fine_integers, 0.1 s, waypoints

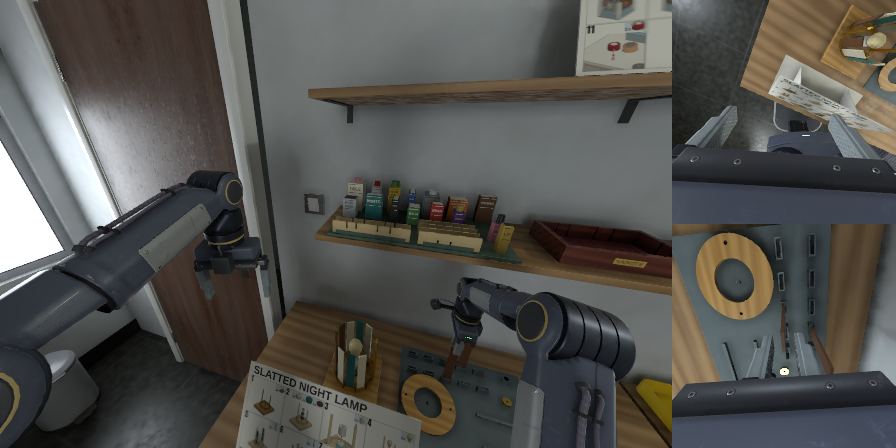R 531 -411 946, 0 0 -100, 94 -35 0, 24. L 457 185 1260, 0 0 -100, 0 -100 0, 110. Base. Camera 65 -5 1592, 91 -5 -41, -5 -100 0
53082,-41089,94620,-25830,-17829,23,2398,45663,18511,126029,-31411,0,27,11000,0,0,0

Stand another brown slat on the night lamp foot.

53055,-41012,93748,-25763,-17957,-50,2398,45690,18592,126018,-31415,0,14,11000,0,-3,-2
